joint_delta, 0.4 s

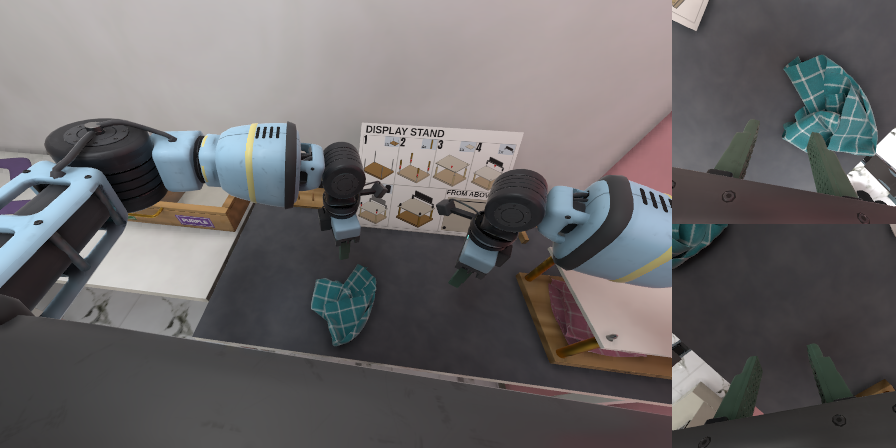R joints 94 48 -86 114 80 -88 0, 430 -214 934, 0 0 -100, 91 -42 0, 48. L joints 105 19 -99 94 87 -80 7, 464 45 935, 0 -1 -100, -93 -36 0, 51. Torso joints 473. Base. Head 8 50. Camera 144 11 1389, 64 9 -77, 14 -99 0

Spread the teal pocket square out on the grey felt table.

R501500500501500499501500 L433418480370466545464496 B500500500 E500500
